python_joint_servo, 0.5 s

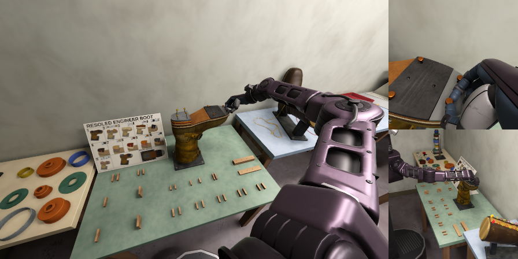R joints -51 104 40 67 141 -49 -1, 517 -455 332, 9 60 -80, 96 -26 -8, 0, tips 14 30 91, 16 46 92, 6 37 57, -8 35 51, -18 33 46. Torso joints 632. Base. Camera 123 -46 682, 66 -38 -65, -50 -87 0
arm.servo_j([-0.898, 1.824, 0.694, 1.176, 2.459, -0.858, -0.015])
arm.gripper.move(0.000)
arm.move_thumb(0.014, 0.030, 0.091)
arm.move_index(0.016, 0.046, 0.092)
arm.move_middle(0.006, 0.037, 0.057)
arm.move_ring(-0.008, 0.035, 0.051)
arm.move_little(-0.018, 0.033, 0.046)
torso.move(0.632)
base.move(0.000, 0.000, 0.000)

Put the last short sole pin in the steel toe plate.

arm.servo_j([-0.902, 1.825, 0.694, 1.174, 2.462, -0.856, -0.018])
arm.move_thumb(0.016, 0.035, 0.089)
arm.move_index(0.017, 0.041, 0.089)
arm.move_middle(0.006, 0.037, 0.055)
arm.move_ring(-0.009, 0.035, 0.048)
arm.move_little(-0.018, 0.034, 0.045)
